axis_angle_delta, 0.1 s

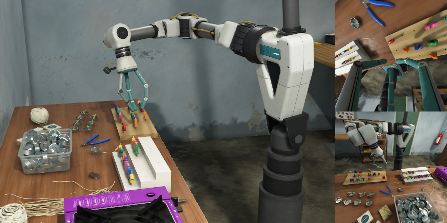R 438 -376 124, -13 33 -94, -88 -48 -5, 29, tips 0 -21 200, 18 11 200, -18 10 200. Base. Camera 894 1190 647, -33 -89 -31, -94 35 0

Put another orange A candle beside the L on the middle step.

position: -1.1 -3.1 -0.6; rotation: -0.04 0.04 -1.00 19.5; gripper: 2.9; index: 0.0 0.0 0.0; middle: 0.0 0.0 0.0
base: 0.0 0.0 0.0
